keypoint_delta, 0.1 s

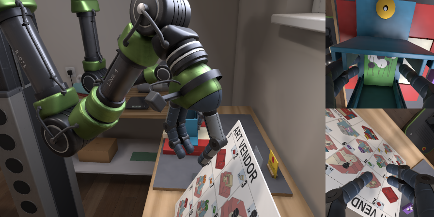R 43 230 346, 0 100 0, -66 0 75, 23, tips 0 -21 145, 12 19 146, -12 19 146. L 75 425 822, 0 100 0, 99 0 -14, 66, tips 0 41 145, 12 -41 147, -12 -42 147. Base. Camera 506, -2 39 92, 100 5 0

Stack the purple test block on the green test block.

R500500500503500496497500503t500500500i500500500m500500500 L501460499504499500495499502t500500500i500500500m500501500 B500500500
